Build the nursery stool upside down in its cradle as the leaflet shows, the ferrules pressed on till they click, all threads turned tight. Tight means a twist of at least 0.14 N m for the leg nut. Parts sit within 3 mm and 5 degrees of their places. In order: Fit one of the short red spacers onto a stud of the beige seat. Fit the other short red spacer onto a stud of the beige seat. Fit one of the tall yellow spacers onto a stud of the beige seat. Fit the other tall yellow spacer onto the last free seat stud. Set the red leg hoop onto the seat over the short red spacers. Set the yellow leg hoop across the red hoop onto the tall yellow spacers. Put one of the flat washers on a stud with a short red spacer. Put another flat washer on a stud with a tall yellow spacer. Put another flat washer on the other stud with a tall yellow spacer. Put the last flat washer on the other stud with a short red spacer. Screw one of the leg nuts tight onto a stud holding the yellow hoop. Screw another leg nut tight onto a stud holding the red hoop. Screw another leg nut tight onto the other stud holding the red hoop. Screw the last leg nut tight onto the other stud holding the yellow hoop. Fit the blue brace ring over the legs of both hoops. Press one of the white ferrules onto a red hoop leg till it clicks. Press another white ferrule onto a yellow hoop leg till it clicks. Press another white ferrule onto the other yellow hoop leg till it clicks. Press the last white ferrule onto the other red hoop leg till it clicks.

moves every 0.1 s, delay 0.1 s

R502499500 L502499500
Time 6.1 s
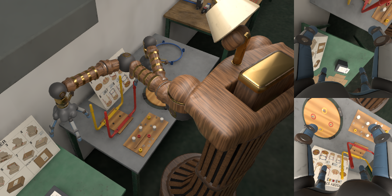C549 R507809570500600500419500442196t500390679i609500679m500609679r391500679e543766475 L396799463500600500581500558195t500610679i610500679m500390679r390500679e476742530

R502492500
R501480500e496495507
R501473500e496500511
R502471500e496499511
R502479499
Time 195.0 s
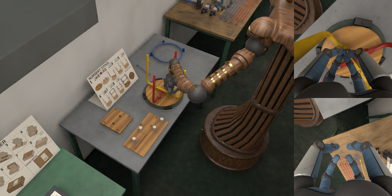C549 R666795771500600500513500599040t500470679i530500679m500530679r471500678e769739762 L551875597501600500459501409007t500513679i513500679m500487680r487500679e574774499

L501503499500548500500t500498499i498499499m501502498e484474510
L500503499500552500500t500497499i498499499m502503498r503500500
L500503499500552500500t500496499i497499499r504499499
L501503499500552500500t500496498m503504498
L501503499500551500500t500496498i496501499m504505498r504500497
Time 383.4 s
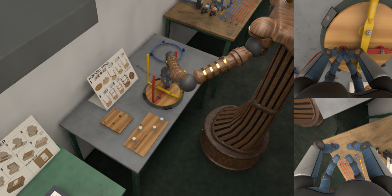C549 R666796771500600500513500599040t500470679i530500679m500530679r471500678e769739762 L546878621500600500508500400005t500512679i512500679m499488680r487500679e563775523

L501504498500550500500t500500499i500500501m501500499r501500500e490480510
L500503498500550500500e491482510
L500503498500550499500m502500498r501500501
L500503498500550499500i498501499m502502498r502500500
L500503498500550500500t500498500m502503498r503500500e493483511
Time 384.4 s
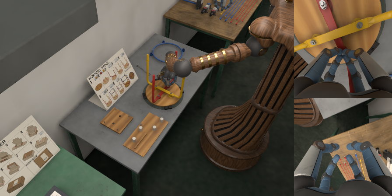C549 R666796771500600500513500599040t500470679i530500679m500530679r471500678e769739762 L546878621500600499403500524006t500513679i514500680m501487678r487500679e554753532

L501503499501549500500t500498498i495502497m499502500e496488511
L501501498500537500500r504499498
L500497498500518500500i494503497m500503499r506498499
L500496499500494500500
L500497499500471500500t500500501i501500501m501501499r500500501
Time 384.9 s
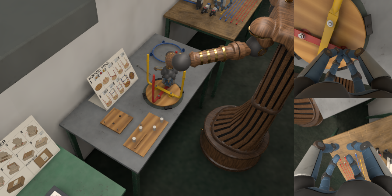C549 R665796771500600500513500599040t500470679i530500679m500530679r471500678e769739761 L547878621500600499442500582006t500512678i512500678m499487680r487500678e553747536

L501499498501458500500
L500499499501453500500e503512494
L501500499500453500500
L500500499500453500500
L500500499500452500500
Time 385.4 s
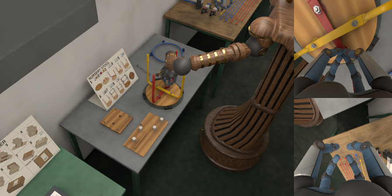C549 R665795771500600500513500599040t500470679i530500679m500530679r471500678e769739761 L547877621500600500402500520007t500513680i513500679m500487680r487500680e554752532

L501500499500451500500e505517495
L501500499500451500500
L500499499500451500500e505516496
L501500499500451500500
L500500499500451500500
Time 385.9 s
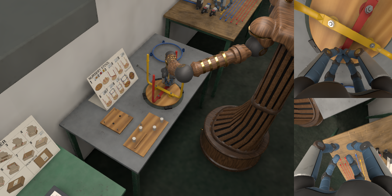C549 R665796771500600500513500599040t500470679i530500679m500530679r471500678e769739761 L547877621501600500427501432007t500513680i513500679m500487680r487500680e558762527

L501500499500452500500e508521495
L500500500500452501500
L500500499500451500500e508520497
L501500499500451500500
L501499499500451500500
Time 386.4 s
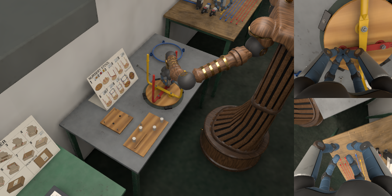C549 R665796771500600500513500599040t500470679i530500679m500530679r471500678e769739761 L546877621500600500512500401007t500513680i513500679m500487680r487500680e562773523

L501500499500451500500e511523499
L500500499500451500500
L500500500500450500500
L501502499500463501500e510519502
L501506499500485501500
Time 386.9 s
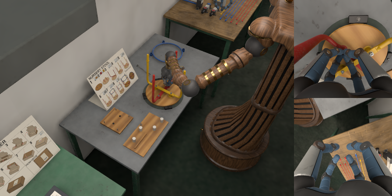C549 R665796771500600500513500599040t500470679i530500679m500530679r471500678e769739761 L546877621501600501588500453007t500513680i513500679m500487680r487500680e570787521

L500505499500511500500
L500504499500535500500t500498499i499499499r501500499
L500504499500548500500t500498498i498499499m500502498r502500499e485476506
L500503498500551500500t500497498i497500499m500503498r503500498e484474507
L500503498500550500500t500496497m501505497r504500498
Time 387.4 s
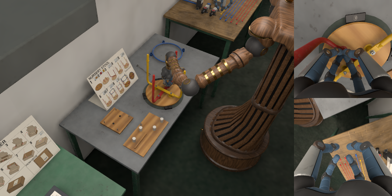C549 R666796771500600500513500599040t500470679i530500679m500530679r471500678e769739762 L547878621500600500571500429007t500513679i513499679m500487679r487500679e567782521

L500503499500550500500i496501498r505500497e488478508
L500503499500550500500t500495498i496502498m502506498
L501503498500550500500
L501503498500551500500e490480510
L500503498500550499500
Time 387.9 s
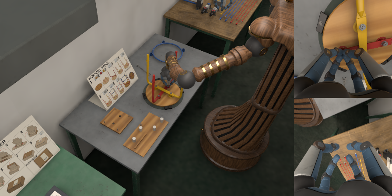C549 R666796771500600500513500599040t500470679i530500679m500530679r471500678e769739762 L547879621500600500484500401005t500512678i513499679m500487679r488501678e561770524

L500503498500550499500
L500503498500550500500e492483511
L500503498500550500500
L501503499500550500500
L501504498500550500500e494485512
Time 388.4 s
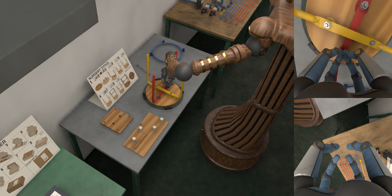C549 R666796771500600500513500599040t500470679i530500679m500530679r471500678e769739762 L546878621500600500410500456002t500510678i512500679m500489679r489501678e556759529

L500504498500550500500t500506503i501499501m501498501r499499501e494484513
L500504498500550500500t500509505m501496502e495488513
L500504498500550499500t500512506i502499501m500494502r498499502e496489511
L500503499500549499500t500509504r499499502e496489512
L500502499500547500500t500500499i498502499m500499499
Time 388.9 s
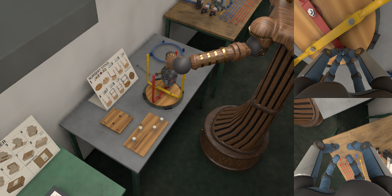C549 R665796771500600500513500599040t500470679i530500679m500530679r471500678e769739762 L547879621500600499412500547013t500517682i514499680m500485680r487500679e554750534

L501499498500532500500t500494497i496505498m500503498r502499500
L501496498t500492497i497503499m500504499r501499498
L500496499501487500500t500495498i496503498r503498497e504515490
L500497499501465500500t500496498i496501498e507527484
L500499497500454500500t500498499i499500499r501500499
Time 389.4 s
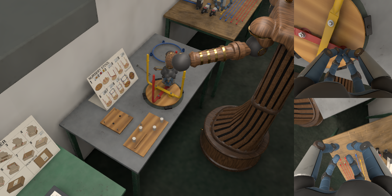C549 R665796771500600500513500599040t500470679i530500679m500530679r471500678e769739761 L546878621500600500435500576008t500514680i512501679m500487679r488500679e553749534

L500500499500452500500i500499500r500501500
L501500500500451500500e505517494
L501500499500451500500
L500500499500452500500
L501500499500452500500e506518496
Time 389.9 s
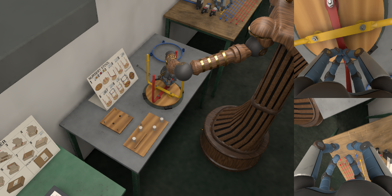C549 R665796771500600500513500599040t500470679i530500679m500530679r471500678e769739761 L546877621501600500400501494007t500513680i512500679m500486680r487500679e557760528

L500499499500451501500
L501500499500451500500
L500500499500451500500e508521497
L500500499499451500500
L501500499500452500500e509521498
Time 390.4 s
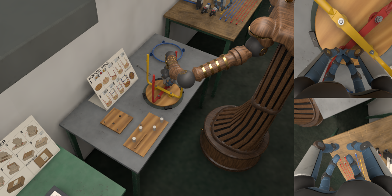C549 R665796771500600500513500599040t500470679i530500679m500530679r471500678e769739761 L547877621500600500447501415007t500513680i512500679m500487680r487500679e561770523

L501500499500452500500
L500500499500451500500
L500500500500450501500e511523499
L501500499500450501500
L501499499500456500500
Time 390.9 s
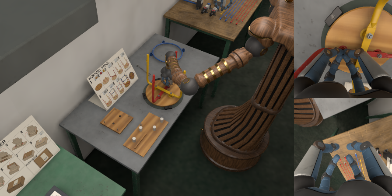C549 R665796771500600500513500599040t500470679i530500679m500530679r471500678e769739761 L546877621500600500538500408007t500513680i512500679m500487680r487500679e568783521

L500499499500475500500
L500500499
hold
hold
Le495493503
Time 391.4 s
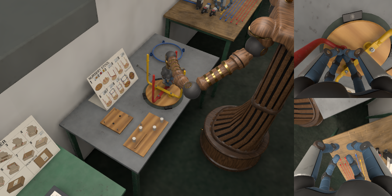C549 R665796771500600500513500599040t500470679i530500679m500530679r471500678e769739761 L546877621500600500572500431007t500513680i512500679m500487680r487500679e571789520

Le489483504
Le486477504
Le485474506
L501499499e485473507
Le485472508
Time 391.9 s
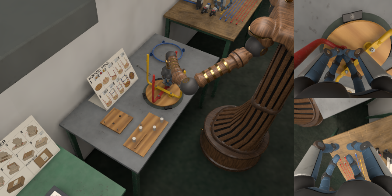C549 R665796771500600500513500599040t500470679i530500679m500530679r471500678e769739761 L546878621500600500572500431007t500513680i512500679m500487680r487500679e566780522

Le487475509
Le488475510
Le488474512
Le490477511
hold
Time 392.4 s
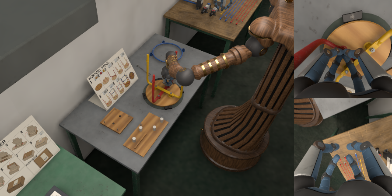C549 R665796771500600500513500599040t500470679i530500679m500530679r471500678e769739761 L547878621499600500572500431007t500513680i512500679m500487680r487500679e559765526

hold
hold
L500499499500479500500e502508499
L500500499500459500500
L501503499500468500500
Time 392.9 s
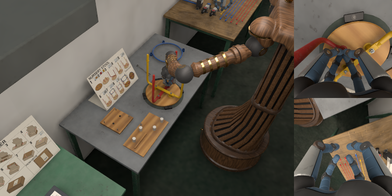C549 R665796771500600500513500599040t500470679i530500679m500530679r471500678e769739761 L546877621500600500581500441007t500513680i512500679m500487680r487500679e558763526

L500506499500490500500e502507502
L500505499500515500500e497495507
L500503499500537500500m500502499r501500501e493485509
L500503499500547500500t500498499m500503498
L500503498500550500500t500497498m501504497e493485510
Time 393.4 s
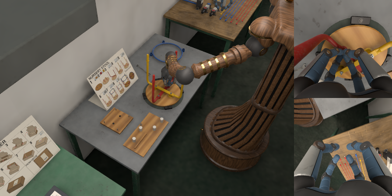C549 R666796771500600500513500599040t500470679i530500679m500530679r471500678e769739761 L547878621500600500582500442007t500513680i513500679m499486680r487500679e558764527

L501503498500550500500t500496497m502505497r503499499
L501503499500550500500t500495497i498502499m504506497r504498498e494485511
L501499499500539499500t500494497i497504498m505507498r505496497
L501494499500519499500
L501490498t500502501i498501499m499498501r502499498
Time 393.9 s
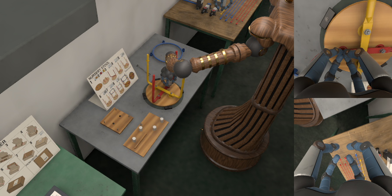C549 R665796771500600500513500599040t500470679i530500679m500530679r471500678e769739762 L546878621500600500508500400002t500511678i513500679m501489678r487500680e555755531

L500487498t500502501r501501499
L500489499i498499499r501501499
Lm499500500
L500499499r501500500
Li499500500
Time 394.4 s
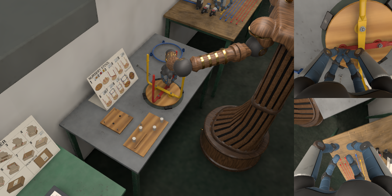C549 R666796771500600500513500599040t500470679i530500679m500530679r471500678e769739761 L547874621500600500504500400005t500512679i514500679m500487679r487500679e555752530

hold
Lt500521498i564500510m500495484r436500510
L501499499t500524489i626500483r374500483
Lt500517485i619500473r380500472
Lt500505488
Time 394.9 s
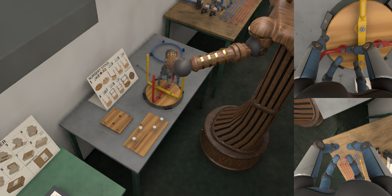C549 R665796771500600500513500599040t500470679i530500679m500530679r471500678e769739761 L547874621501600500504500400027t500532671i601500684m500485664r399500684e555752530

Lt500496494
Lt500494499
Lt500494499r498500498
Lt500494500
Lt500494500i501500499
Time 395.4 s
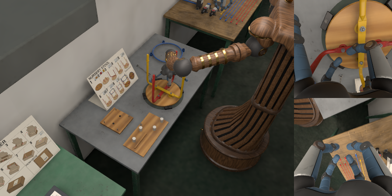C549 R665796771500600500513500599040t500470679i530500679m500530679r471500678e769739761 L547874621501600500504500400025t500527663i645500658m500482663r354500657e555752530

Lt500495500
Lt500495500
Lt500499499m500502498r500500501
Lt500496497i495500504m500507495r504500503
Lt500498500i501500500m500499500r500501500
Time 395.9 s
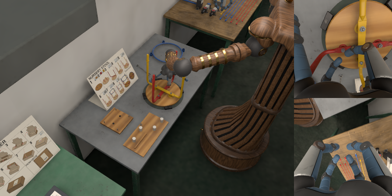C549 R665796771500600500513500599040t500470679i530500679m500530679r471500678e769739761 L547874621501600500504500400017t500520662i646500658m500483662r354500657e555752530

Li501500499m500498502r499500499
hold
hold
L500503499502494502500m500499500e500501501
L500506499503488505500
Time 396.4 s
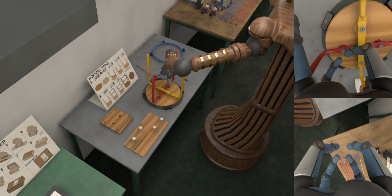C549 R665796771500600500513500599040t500470679i530500679m500530679r471500678e769739761 L547874621500600500505500400016t500518663i646500657m500483663r354500657e555752530

L501507499503486505500
L502508499503486505500
L501508499502486506500
L501508499502487505500
L501509499501492503500
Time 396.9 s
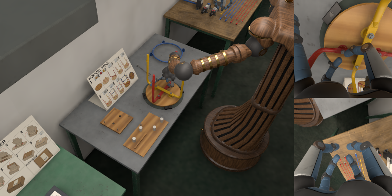C549 R665796771500600500513500599040t500470679i530500679m500530679r471500678e769739761 L546878621489599504531507405016t500518663i646500657m500482663r354500657e556756527

L501511499
L501509499
L501506499
hold
L500500499
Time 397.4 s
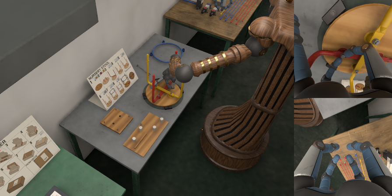C549 R665796771500600500513500599040t500470679i530500679m500530679r471500678e769739761 L546883621488599503535508407016t500518663i646500657m500482663r354500657e557761527

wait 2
Lt500495500m500505500
hold
Lt500495500m500505500
Lt500499499m500501499
Lt500492493i496500503m500513490r504500503
Lt500484486i494500505m500524478r507500506
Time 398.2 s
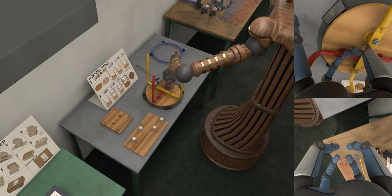C549 R665796771500600500513500599040t500470679i530500679m500530679r471500678e769739761 L546883621488599504535508407009t500514664i646500657m500485664r354500657e557761527

Lt500479481i492500506m500530471r508500506
Li492500506r508500506
Li492500506m501530471r508500506
L500500499i492500505r508500505
Li492500505r508500505
